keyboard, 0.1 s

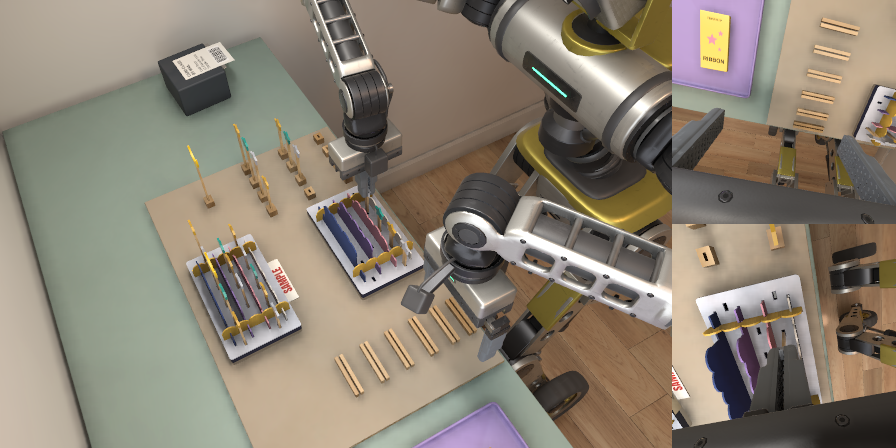R 6 820 685, 0 100 0, 88 0 47, 3. L 116 699 374, 0 100 0, -46 0 89, 110. Base. Camera 920, -4 80 60, 100 6 0

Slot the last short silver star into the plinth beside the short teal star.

R> f2 x3
